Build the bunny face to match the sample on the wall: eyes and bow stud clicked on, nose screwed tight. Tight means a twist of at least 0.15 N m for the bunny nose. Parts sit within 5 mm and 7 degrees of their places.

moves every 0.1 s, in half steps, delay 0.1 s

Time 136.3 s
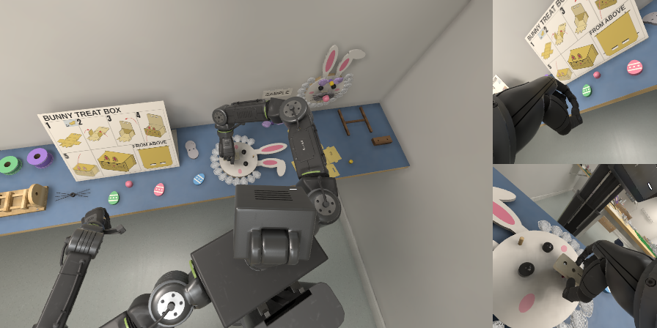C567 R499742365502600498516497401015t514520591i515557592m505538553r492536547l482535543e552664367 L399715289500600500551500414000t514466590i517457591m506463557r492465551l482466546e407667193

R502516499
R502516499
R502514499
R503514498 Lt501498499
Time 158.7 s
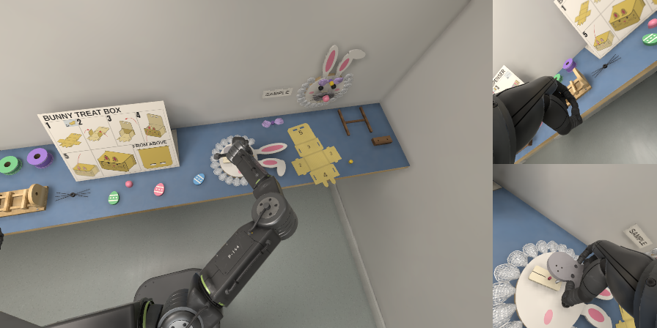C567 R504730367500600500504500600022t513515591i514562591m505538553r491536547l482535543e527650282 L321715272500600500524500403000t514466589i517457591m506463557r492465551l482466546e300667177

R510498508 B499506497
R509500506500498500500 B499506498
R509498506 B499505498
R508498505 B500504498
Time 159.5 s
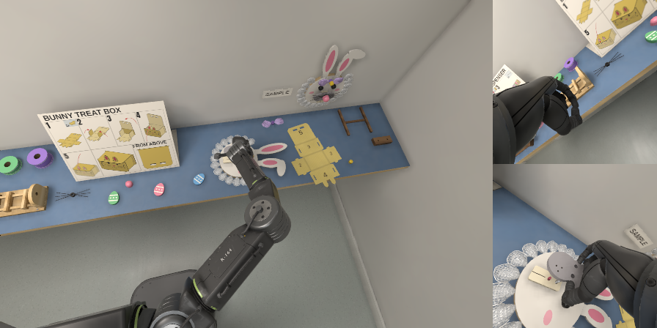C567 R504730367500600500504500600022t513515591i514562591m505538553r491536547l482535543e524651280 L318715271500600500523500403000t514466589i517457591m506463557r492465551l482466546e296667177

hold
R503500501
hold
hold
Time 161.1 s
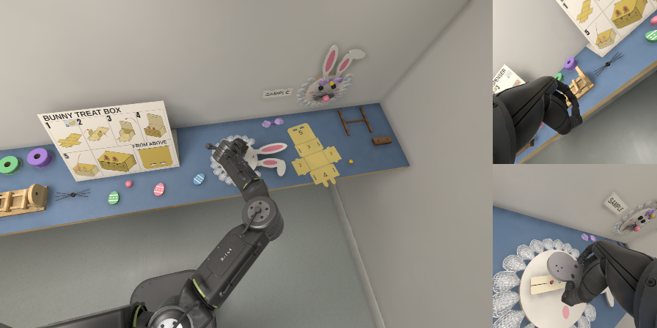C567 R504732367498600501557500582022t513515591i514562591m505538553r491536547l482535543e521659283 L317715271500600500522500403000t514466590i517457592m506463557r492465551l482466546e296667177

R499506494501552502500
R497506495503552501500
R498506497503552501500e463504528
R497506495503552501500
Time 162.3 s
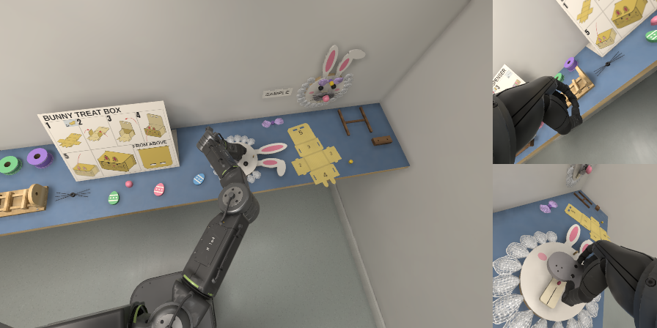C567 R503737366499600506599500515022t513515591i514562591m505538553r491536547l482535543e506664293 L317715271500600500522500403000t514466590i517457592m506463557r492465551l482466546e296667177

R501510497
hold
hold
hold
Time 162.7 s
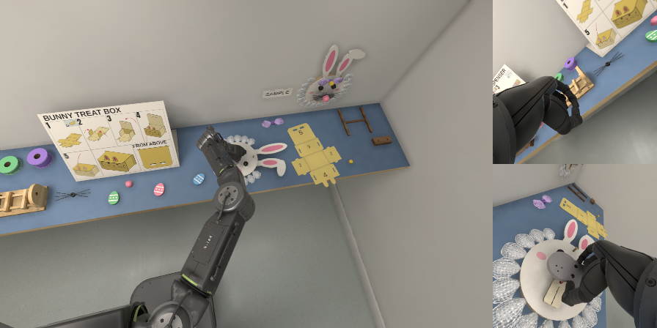C567 R502738365500600506599500510022t513515591i514562591m505538553r491536547l482535543e504665294 L317715271500600500522500403000t514466590i517457592m506463557r492465551l482466546e296667177

hold
R502500496503500501500
R502506496506502501500
R502510496
R502512496
R501512497e492500503
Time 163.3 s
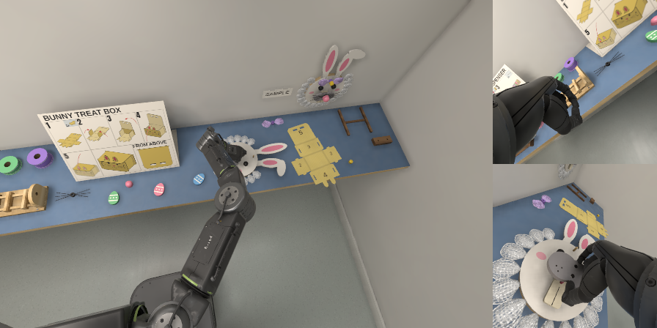C567 R503739365500600508600500509022t513515591i514562591m505538553r491536547l482535543e504666294 L317715271500600500522500403000t514466590i517457592m506463557r492465551l482466546e296667177

R502512499
R502512499
R501514497
R501514497501500502500
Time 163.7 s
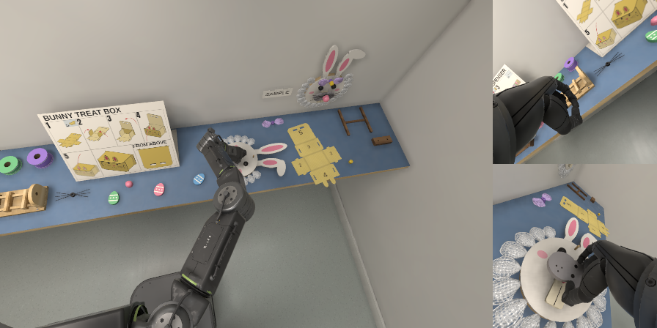C567 R503741365499600508600500509022t513515591i514562591m505538553r491536547l482535543e503666294 L317715271500600500522500403000t514466590i517457592m506463557r492465551l482466546e296667177

R501514497
R502514499
R501514497
R501514497t500509497i501492498
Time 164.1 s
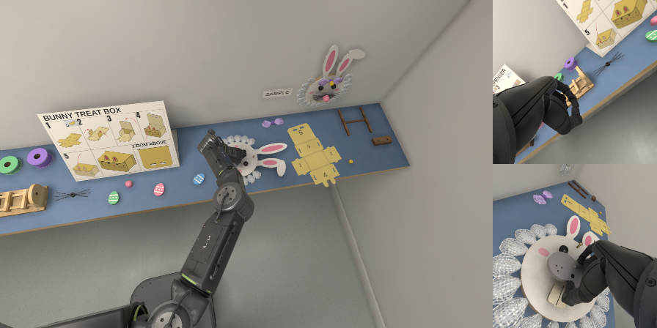C567 R503744365499600509600500509022t513515591i514562591m505538553r491536547l482535543e503667294 L317715271500600500522500403000t514466590i517457592m506463557r492465551l482466546e296667177

R501514497
R502512499
R502512499
R501510497
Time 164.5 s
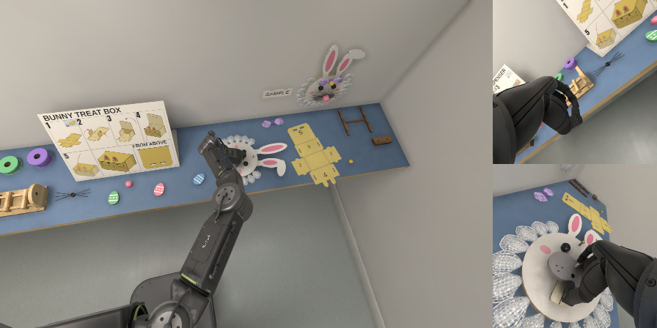C567 R503746365499600509600500509022t513515591i514562592m505538553r491536547l482535543e502669294 L317715271500600500522500403000t514466590i517457592m506463557r492465551l482466546e296667177

hold
R501504497
hold
hold
R502500499
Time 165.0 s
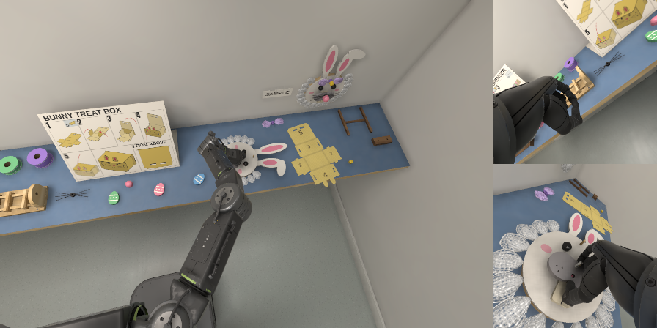C567 R503747365499600509600500509022t513516590i514563591m505538553r491536547l482535543e502670295 L317715271500600500522500403000t514466590i517457592m506463557r492465551l482466546e296667177

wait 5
R502500496t501506498i501494499
Rt500501500i500498500
Rt500499500i500501500
Rt500498500i500502500
Rt499498500i500502500
Rt499497500i499503500
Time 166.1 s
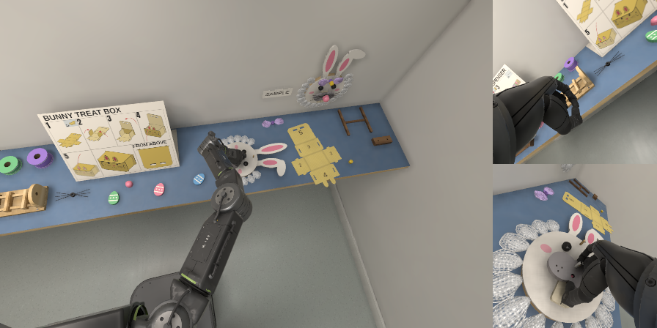C567 R503747365499600509600500509025t513514590i514564591m505538553r491536547l482535543e502669294 L317715271500600500522500403000t514466590i517457592m506463557r492465551l482466546e296667177

Rt499494501i499505500m500499502r500500501l500500501
R499498498t497494501m500499505r500497503l500498504
R499490498t500494501m500498506r500498505l500499503
R499482498t500495500m500499506r500499503l501498505
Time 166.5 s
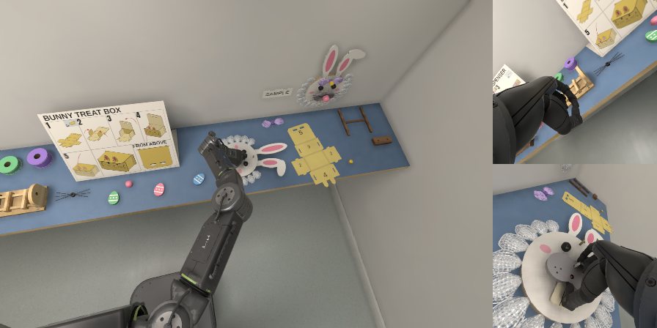C567 R503746365499600509600501509031t511509591i513569591m505537557r491534550l481534545e502669294 L317715271500600500522500403000t514466590i517457592m506463557r492465551l482466546e296667177

R500466500t501497500m500500505r500500502
R501450497t501501499r500500502l501499503
R501434497t501503500
R501428497r500500502l500500501e510452496 Le499502503
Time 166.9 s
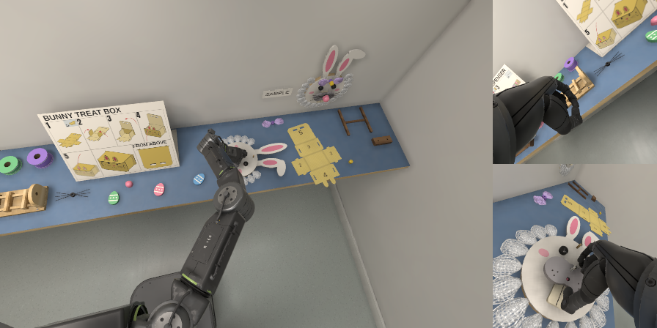C567 R503740365499600509600500509033t513508591i513569591m505536562r491534553l482532549e504666294 L317715271500600500522500403000t514466590i517457592m506463557r492465551l482466546e296667177

R502442499t500501500r500500502l500500501e501458502
hold
R501484497r500500502
hold
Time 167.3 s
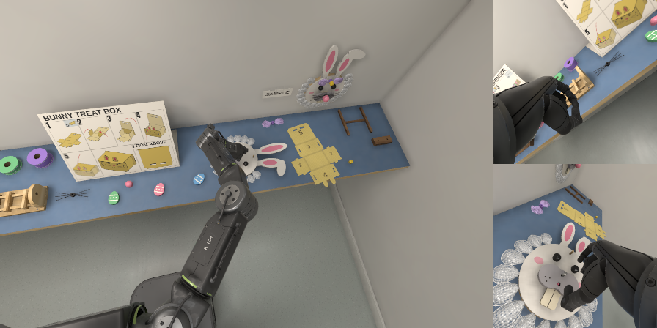C567 R503733365499600509600500509031t513509591i513569591m505537562r491534555l482532550e505660293 L317715271500600500522500403000t514466590i517457592m506463557r492465551l482466546e296667177

R501498497
hold
R501494497 L504500502
R499472491500494500500 L513512525t500503500i499498500m499501502r500500501l500500501
R497450483500486500500 L526526552500502500500t500511501i498489501m499501504r500500502l500501503
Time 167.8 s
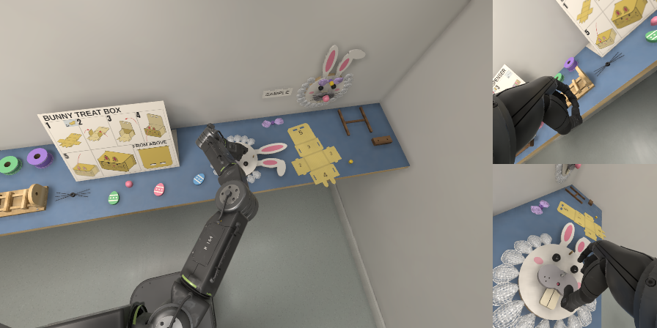C567 R503733365499600509600500509031t513509591i513569591m505537562r491534556l482532550e505660293 L317715272500600500522500403000t514466590i517457592m506463557r492465551l482466546e296667177

R493444469499474498500 L538542584500504500500t500516501i498483500m500500505l500501503
R489456455497462499500 L548552604t499515501i497484500m500500504r500500502l500501503
R485470446497454499500e563468454 L556558616500506500500r500500502
R485480441497450499500e564474448 L559562621t500503500
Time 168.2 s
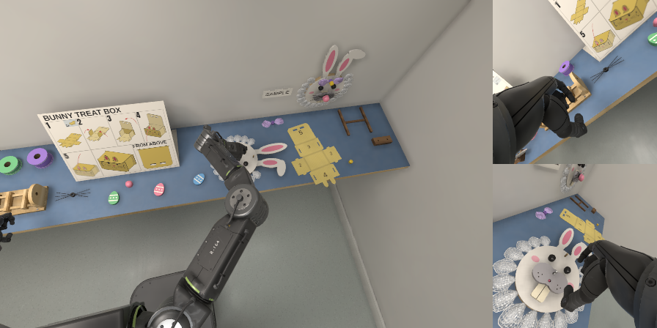C567 R501725361498600508597500523032t513509591i513569591m505537562r491534556l482532550e512655290 L322722284500600500521500402017t514481591i515440592m505464562r492465553l482467549e293663193

R483486438497448499500e562482448 L560562623503506501500
R483488438497448499500e559490447 L560562623503506501500i500501500r500501501
R483488438496446500500e556498446 L559562621503506501500
R483488438496446500500e556500442 L557562618502506499500
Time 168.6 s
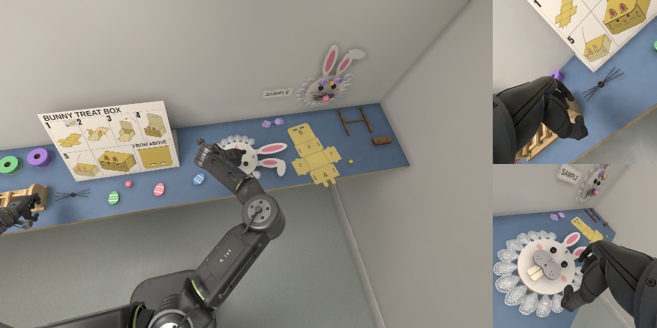C567 R499723351497600506585499552032t513509591i513569591m505537562r491534556l482532550e524652279 L332733306500600499517499402019t514483591i514439592m505464562r492466555l482467550e296661225

R483488438497446499500 L549560601r500500501
R483488438497448499500 L540556579
R483488438497448499500 L526540550503502501500
R481488436496448498500
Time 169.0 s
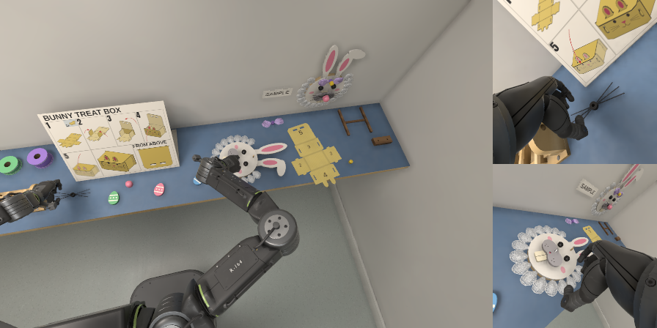C567 R497721342496600504570500572032t513509591i513569591m505537562r491534556l482532550e531652272 L338741320500600499516499401018t514482591i514439592m505464562r492466556l482467550e302664238

R481488436498446497500
R480486437499446498500e541538434
R481488439499448498500e539542434
R482488441499448498500
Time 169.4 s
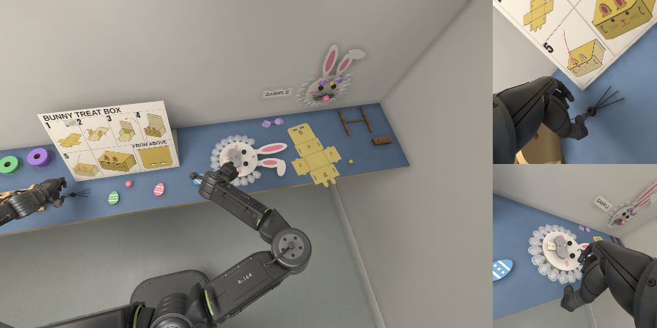C567 R494719333497600502546500589032t513509591i513569591m505537562r491534556l482532550e538656262 L339743322500600500515500401018t514482591i514439592m505464562r492466556l482467550e304666242

R484488440499448498500
R484486440499448498500
R483486438499448498500
R481486439501448497500
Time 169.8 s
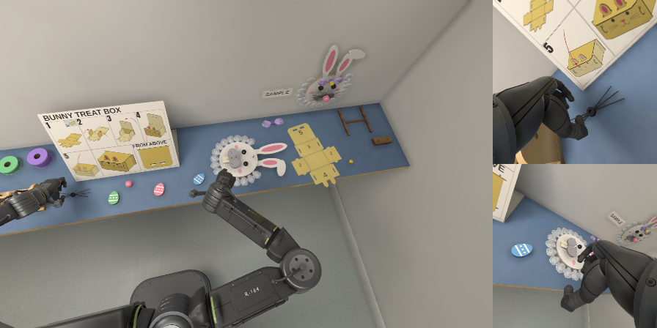C567 R491718324498600501520500598032t513509591i513569591m505537562r491534556l482532550e544662251 L339743322500600500515500401018t514482591i514439592m505464562r492466556l482467550e305666242

R481488439501448497500
R482488441501448497500
R483490447499452498500
R488490454499460498500
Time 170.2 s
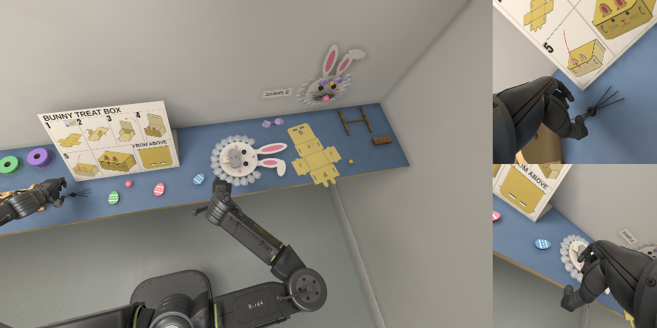C567 R489716315500600501492499600032t513509591i513569591m505537562r491534556l482532550e547667241 L339743322500600500515500401018t514482591i514439592m505464562r492466556l482467550e305666242

R492494468499474498500
hold
R497498492500494500500
hold
